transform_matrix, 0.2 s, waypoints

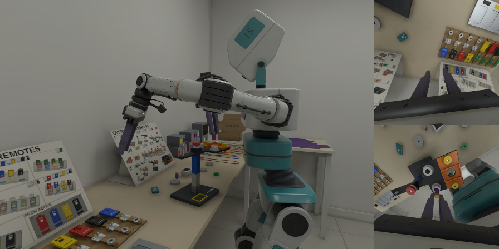R 277 68 277, -17 31 -94, -84 -54 -2, 15. L 605 308 240, 37 4 -93, -12 99 0, 40. Base. Camera 244 1064 429, 16 -98 -12, -99 -16 0
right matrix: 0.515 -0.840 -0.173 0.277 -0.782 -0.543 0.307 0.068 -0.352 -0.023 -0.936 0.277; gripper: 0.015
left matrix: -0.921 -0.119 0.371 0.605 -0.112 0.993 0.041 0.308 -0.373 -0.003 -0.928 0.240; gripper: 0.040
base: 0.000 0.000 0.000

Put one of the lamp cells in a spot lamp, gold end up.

right matrix: 0.509 -0.844 -0.167 0.275 -0.782 -0.535 0.319 0.080 -0.359 -0.032 -0.933 0.263; gripper: 0.000
left matrix: -0.919 -0.118 0.376 0.608 -0.109 0.993 0.044 0.310 -0.379 0.000 -0.926 0.240
